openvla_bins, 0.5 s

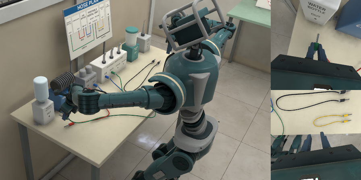R 207 -243 2028, -14 80 59, 35 -52 78, 31. L -356 137 1692, -38 66 65, 45 -48 75, 13. Base. Camera 1977, 8 -81 -57

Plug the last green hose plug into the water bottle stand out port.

128 128 128 128 128 128 71 108 135 132 128 140 137 0 128 128 128
